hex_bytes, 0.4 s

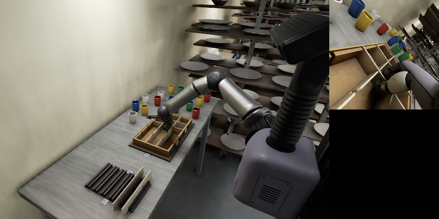R 32 657 928, 2 100 9, 26 -9 96, 3, tips 13 34 104, 18 51 105, 4 48 103, -10 46 101. Base. Camera 696, 2 50 86, 100 -4 0

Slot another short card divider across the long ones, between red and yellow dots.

80A8065F28037FE7E2D267FF7AC80D8008127FF80082481980084A80C800800800
